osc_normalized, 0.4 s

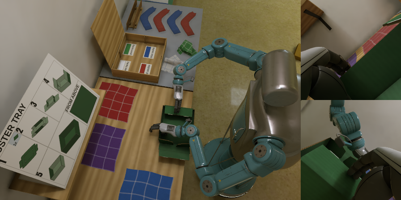R 483 -58 77, -4 40 -92, -10 91 40, 61, tips 15 10 125, 21 84 126, 4 86 125. L 563 107 31, 50 3 -87, -87 -6 -50, 58, tips 16 -12 121, 21 -86 125, 4 -86 125. Base. Camera 467 628 1256, 13 -50 -85, -97 -25 0

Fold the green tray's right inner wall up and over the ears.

[-0.002, 0.021, -0.066, -0.160, -0.018, -0.001, 0.31, 0.007, 0.096, -0.018, 0.000, -0.058, -0.012, 0.000, -0.015, -0.006, 0.000, 0.000, 0.000, 0.000, 0.000, 0.000, -0.60, 0.000, 0.000, 0.000, 0.000, 0.000, 0.000, 0.000, 0.000, 0.000, 0.000, 0.000, 0.000]
